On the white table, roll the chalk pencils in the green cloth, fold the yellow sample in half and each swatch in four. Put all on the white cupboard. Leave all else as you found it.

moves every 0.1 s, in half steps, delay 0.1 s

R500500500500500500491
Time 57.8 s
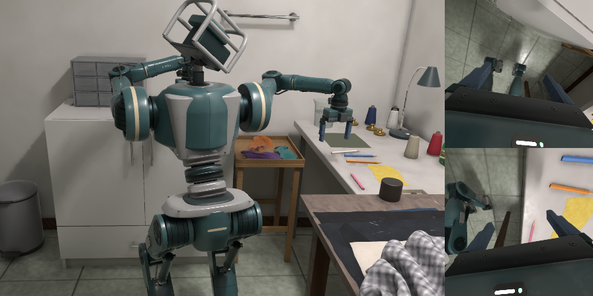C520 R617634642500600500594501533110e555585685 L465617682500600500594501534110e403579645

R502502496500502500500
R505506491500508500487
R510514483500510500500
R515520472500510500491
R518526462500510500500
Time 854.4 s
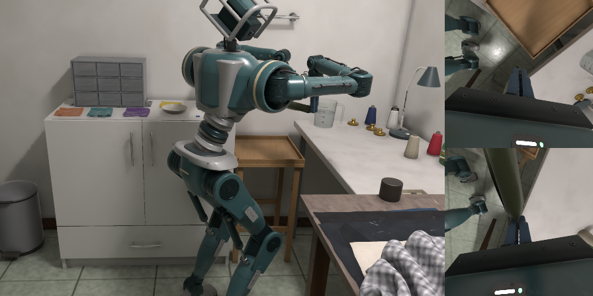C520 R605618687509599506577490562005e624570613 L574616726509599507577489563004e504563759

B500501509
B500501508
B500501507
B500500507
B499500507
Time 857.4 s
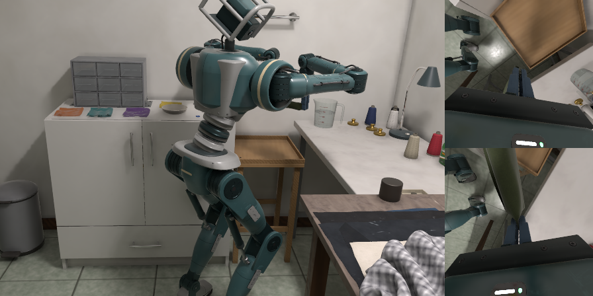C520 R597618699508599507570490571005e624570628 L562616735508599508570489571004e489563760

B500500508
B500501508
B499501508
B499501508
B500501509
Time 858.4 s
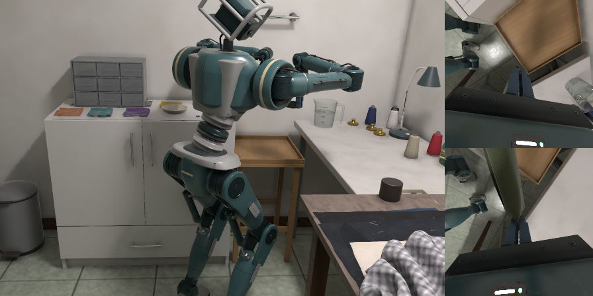C520 R591618706507599507565490575005e623570636 L554616739507599509565489575004e480563759

B499501508
B499501508
B500501507
B500501507
B500501507
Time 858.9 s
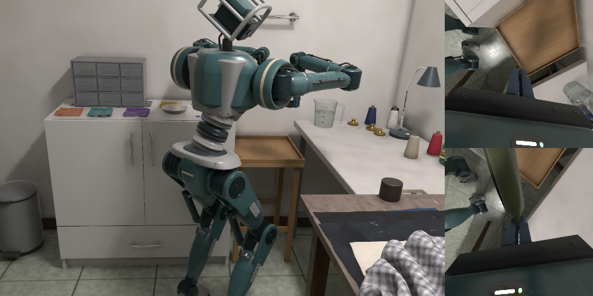C520 R589618709507599508563490577005e623570640 L550616741507599509563489577004e476563759

B500500506
B500500505
B500500505
B500501505
B500501504
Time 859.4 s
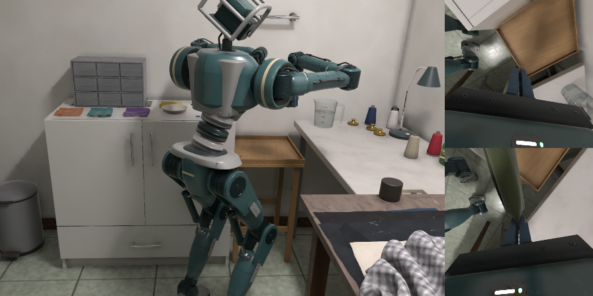C520 R587618711507599508561490578005e622570643 L548616742507599509561489579004e473563758

B500501503
B500500502
B500500502
hold
hold
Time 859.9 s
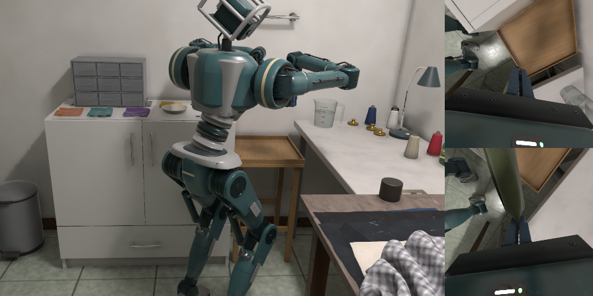C520 R586618712507599508560490579005e622570645 L546616743507599509560489579004e471563758

hold
B500500501
B499500502
B499500503
B500500503
B500501504
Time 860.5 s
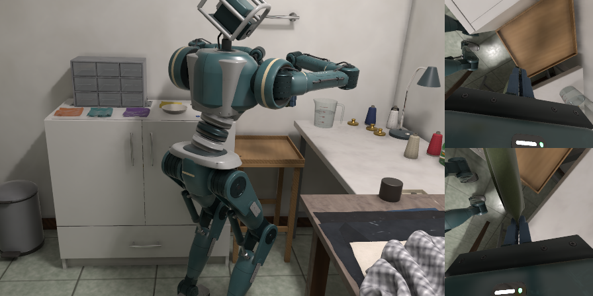C520 R585618712507599508560490579005e622570645 L546616743507599509559489580004e470563758

B500501504
B500500505
B500500505
B500501506
B500501507
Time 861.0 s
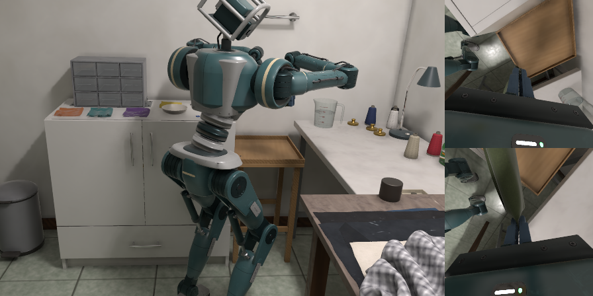C520 R584618714507599508559490580005e621570648 L544616744506599509558489581004e468563757

B500501507
B500501507
B500501508
B499501508
B499501508
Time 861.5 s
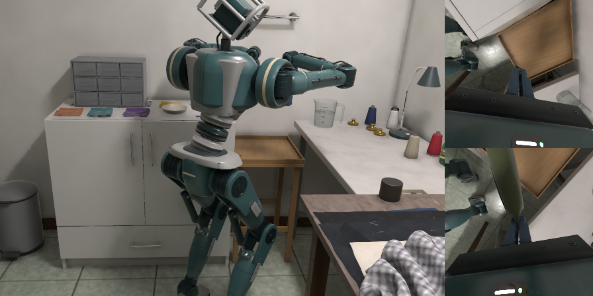C520 R581618717506599508556490582004e621570651 L540616745506599510556489582004e464563757

B500501508
B500500509
B500500509
B500501509
B500502509
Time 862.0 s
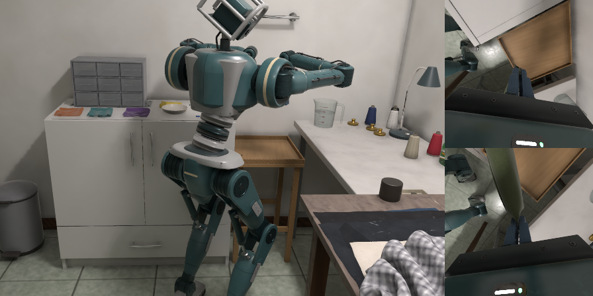C520 R578618719506599508554490584004e620570655 L536616747506599510553489584004e460563756

B499501509
B499501508
B500501508
B500501508
B500501508
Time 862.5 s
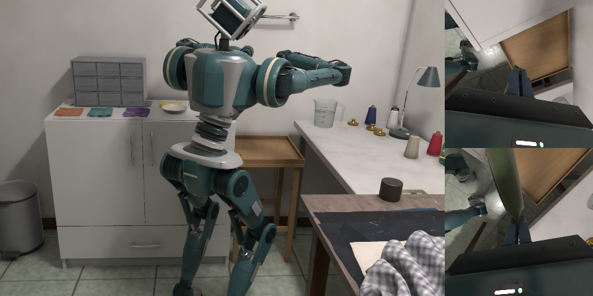C520 R575618722506599509551490585004e618570659 L532616748505599510550489586004e455563754

B500501507
B500500507
B500500507
B500501506
B499501505
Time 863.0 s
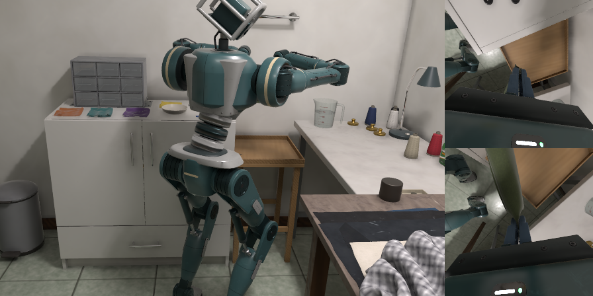C520 R572618724506599509548490587004e617570663 L528616749505599510548489587004e452563753

B499501505
B500500505
B500500504
B500500503
B500500502
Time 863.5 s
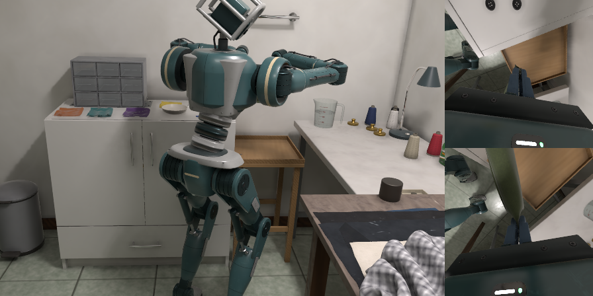C520 R570618726505599509547490588004e616570665 L526616750505599510546489588004e449563752

B500500502
hold
hold
hold
B500501501
B500501502
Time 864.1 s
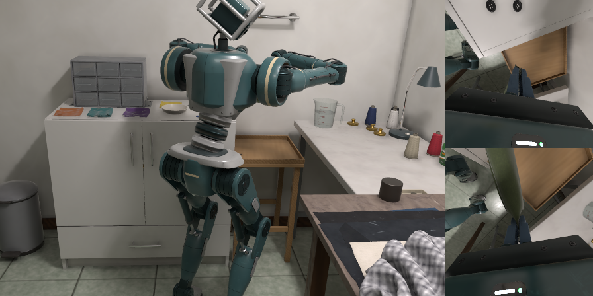C520 R569618726505599509546490588004e616570666 L525616750505599510546489588004e448563752

B500500503
B500500503
B500500504
B500501504
B500501505
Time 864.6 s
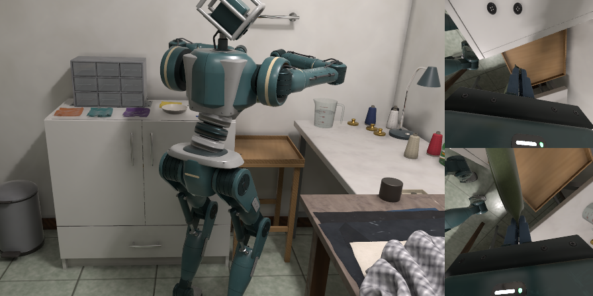C520 R568618727505599509545490589004e616570667 L524616750505599510545489589004e447563752

B500501505
B500500506
B500500507
B499501507
B499501507
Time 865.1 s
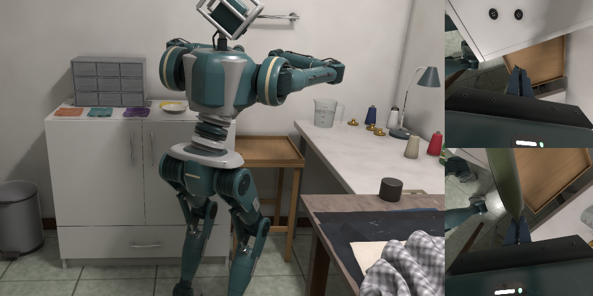C520 R566618729505599509543490590004e615570670 L521616751505599510543489590004e444563751

B500501508
B500501508
B500501508
B500501509
B500501509
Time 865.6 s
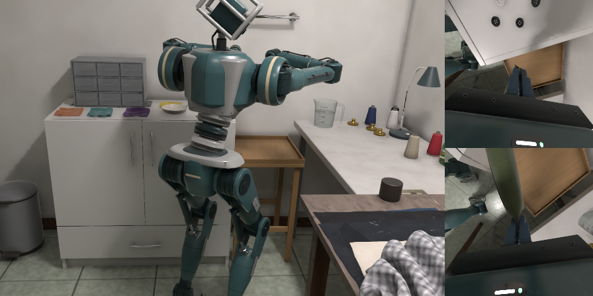C520 R563618731505599509541490591004e613570674 L517616752504599511540489591004e440563749

B500501509
B499501508
B499501508
B500501509
B500501509
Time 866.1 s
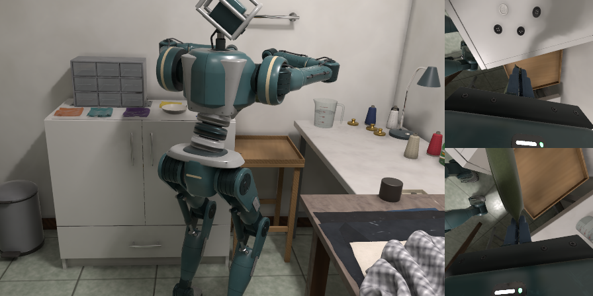C520 R559618733505599509538490592004e611570677 L513616752504599511537489592004e436563747

B500500508
B500500508
B500501508
B500501508
B499501507
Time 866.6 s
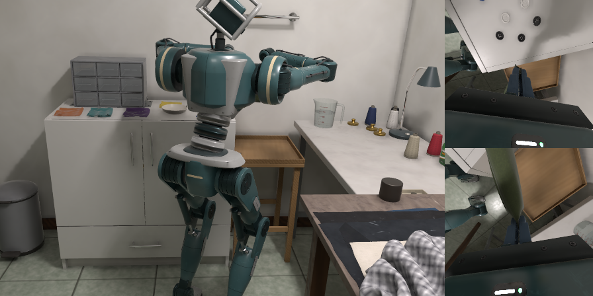C520 R555618735504599510535490593004e610570681 L509616753504599511534489593004e432563745

B499501506
B500501506
B500500506
B500500505
B500501504
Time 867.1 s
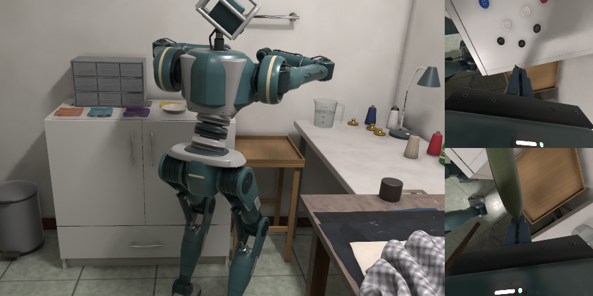C520 R552618736504599510532490594004e608570684 L505616753503599511532489594004e429563744

B500501504
B500500504
hold
B500500501
B500501501
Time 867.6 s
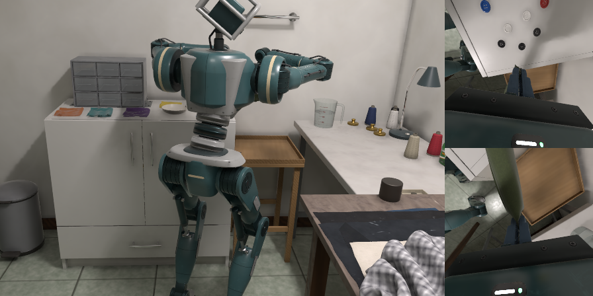C520 R551618737504599510531490595004e607570686 L504616753503599511530489595004e427563743

hold
hold
B500500501
B500500502
B500500503
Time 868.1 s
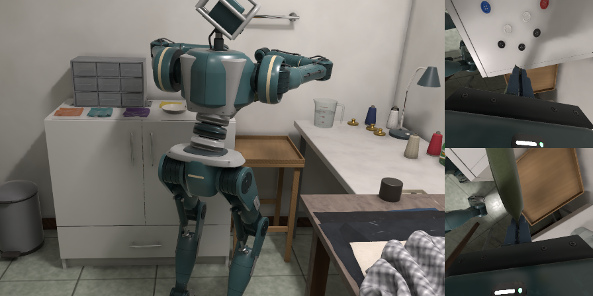C520 R550618737504599510531490595004e607570686 L503616753503599511530489595004e427563743

B500500503
B500500503
B500500504
B499501505
B499501506
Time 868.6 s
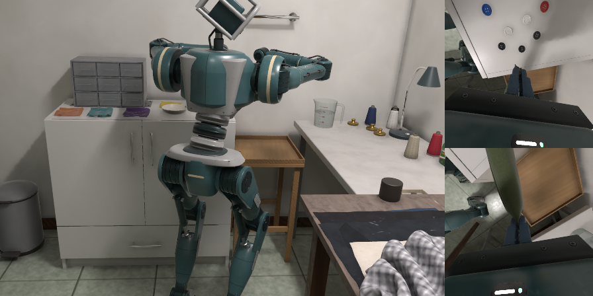C520 R549618738504599510529490595004e606570688 L502616754503599511529489595004e425563742

B500501506
B500500507
B500500507
B500501507
B500501507
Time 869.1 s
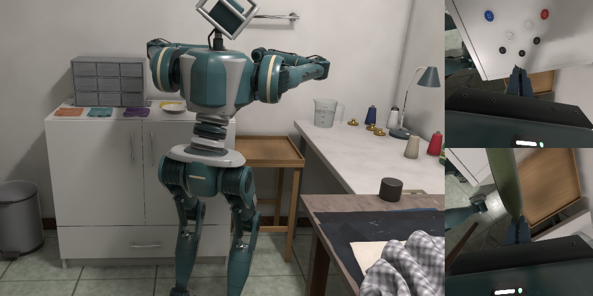C520 R546618739503599510527490596004e604570690 L498616754503599511527489596004e422563740

B500501508
B500501509
B499501509
B499501508
B500501508
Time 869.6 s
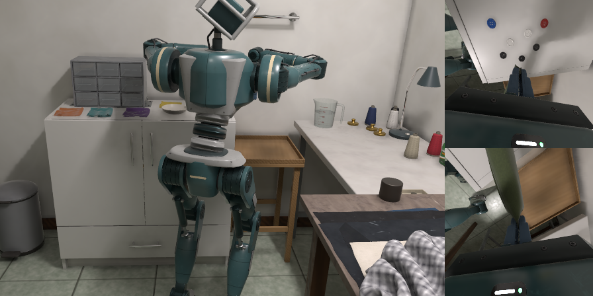C520 R542618741503599510524490596004e602570694 L494616754502599511524489597004e419563738

B500501509
B500501509
B500501509
B500501509
B500501508
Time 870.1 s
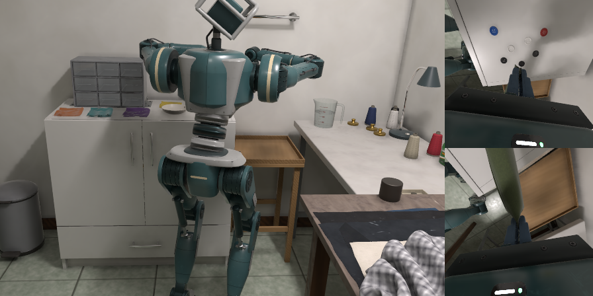C520 R538618743503599510521490597004e600570697 L490616754502599511520489597004e415563735

B499501508
B499501508
B500501507
B500500507
B500500507
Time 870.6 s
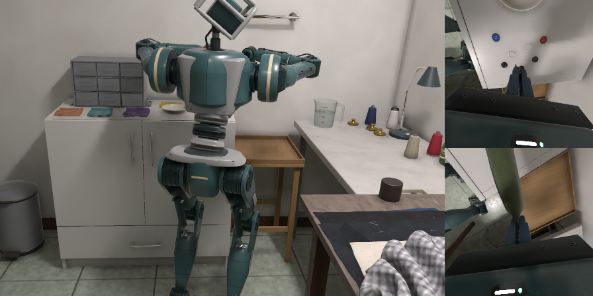C520 R534618744503599510518490598004e597570700 L485616753502599511517489598004e411563733

B500501506
B500501505
B500501505
B500500504
B500500504
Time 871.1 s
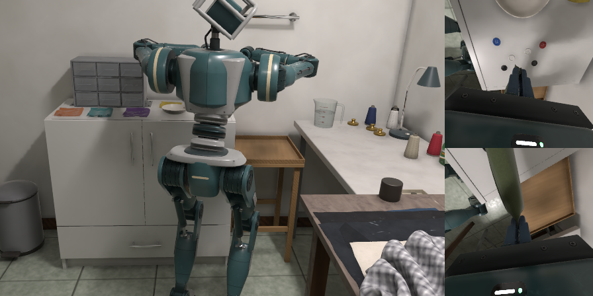C520 R532618745502599510516490598004e595570703 L482616753501599511515489598004e409563731

B500500503
B500501502
B500500502
hold
hold
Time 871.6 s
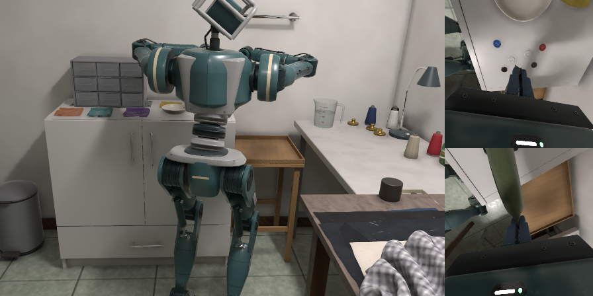C520 R530618745502599510515490598004e595570704 L481616753501599511514489598004e408563730

hold
B500501501
B499501502
B499500503
B500500503
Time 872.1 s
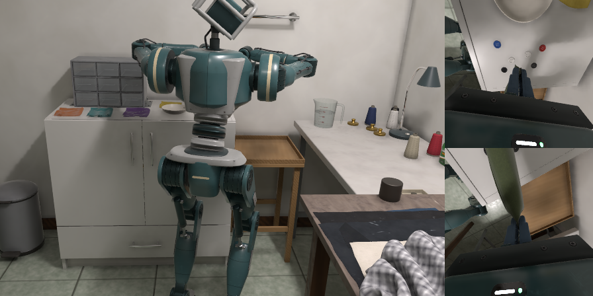C520 R530618745502599510514490598004e594570704 L480616753501599511514489598004e407563730

B500500504
B500501504
B500501505
B500501506
B500500506
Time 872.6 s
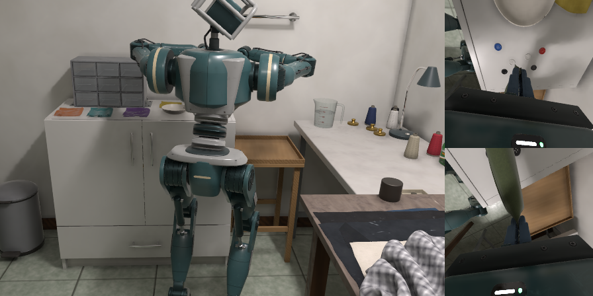C520 R528618746502599510513490599004e593570706 L478616753501599511512489599004e406563728

B500500506
B500501507
B500501508
B500501508
B499501508
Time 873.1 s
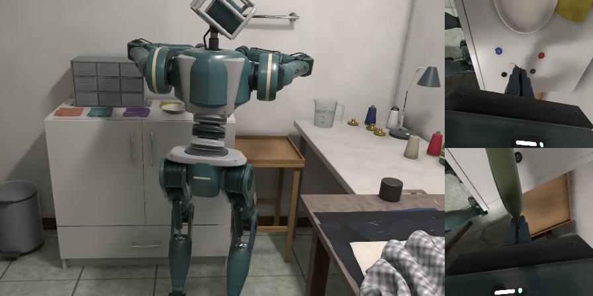C520 R525618747502599510510490599004e591570709 L475616753501599511510489599004e403563726

B499501508
B500501508
B500501508
B500501509
B500501509
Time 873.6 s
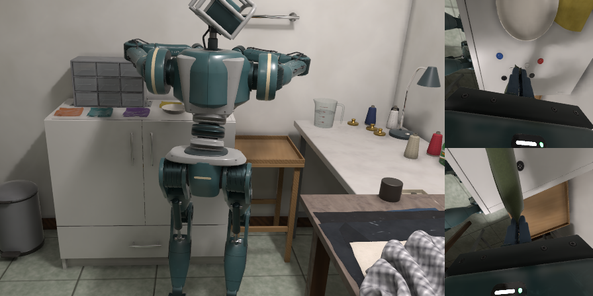C520 R521618748501599510507490599004e588570711 L471616752500599511506489599004e400563723

B500501509
B499501509
B499501509
B500501508
B500501508
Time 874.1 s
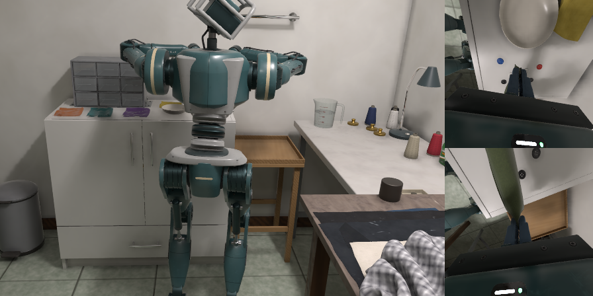C520 R516618748501599510504490599004e585570715 L466616751500599511503489599004e396563720

B500500508
B500500507
B500501507
B500501507
B500501506
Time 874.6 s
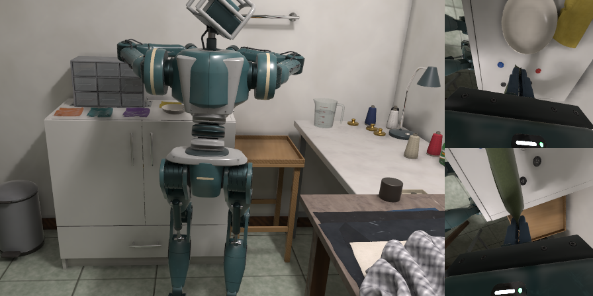C520 R513618749501599510501490599004e582570717 L463616750500599511500489599004e393563717

B499501505
B499501505
B500500505
B500500504
B500500503
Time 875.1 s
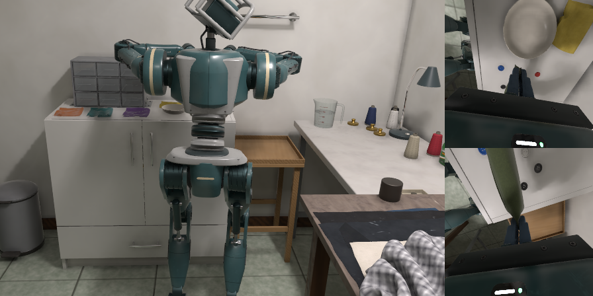C520 R510618749501599510499490599004e580570719 L460616749499599511498489599004e391563715

B500500502
B500500502
hold
hold
B500500501
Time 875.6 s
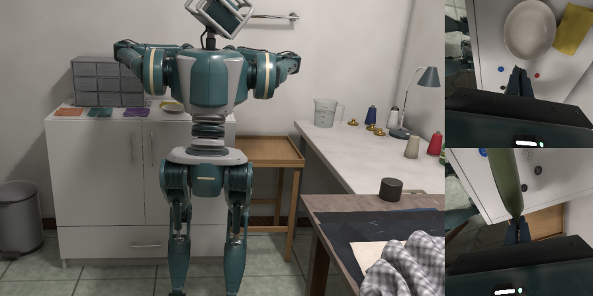C520 R509618750500599510498490599004e579570720 L459616749499599511497489599004e391563714

B500501503
B500501505
B500501506
B500501507
B500501507
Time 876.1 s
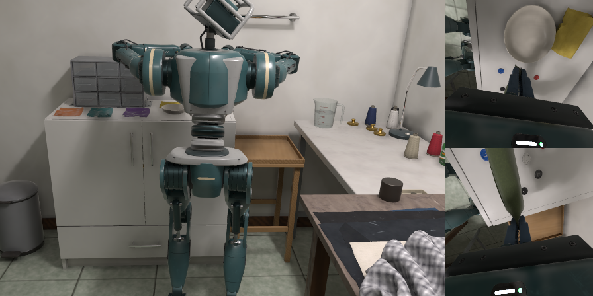C520 R507618750500599510496490599004e578570721 L457616749499599511496489599004e389563713

B500500507
B500500507
B499501506
B499501504
hold
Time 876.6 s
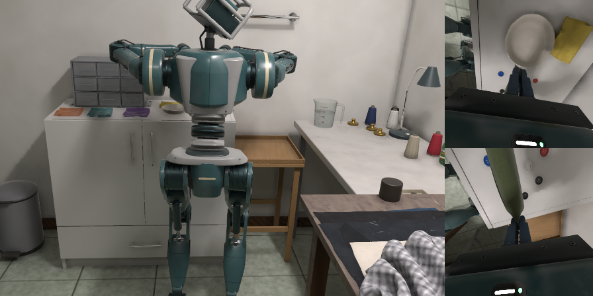C520 R504618750500599510494490599004e575570723 L454616748499599511493489599004e387563710

hold
hold
hold
hold
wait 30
R501500510 L501500510
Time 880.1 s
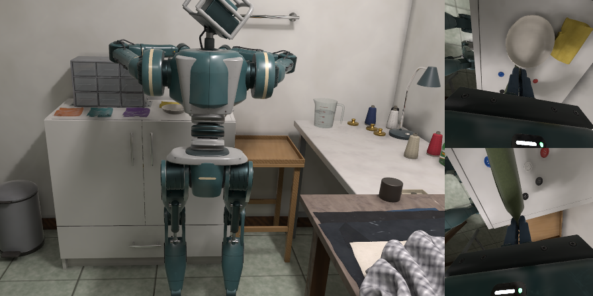C520 R504618750500599510494490599004e575570723 L454616747499599511493489599004e387563709

R501502522502500500500 L501502522502500500500
R500504536 L500504536504500500500
R500504548504500500500 L500504550504500502500
R499506561506500501500 L501506562504500502500
R502506568506500501500 L502508568506500499500
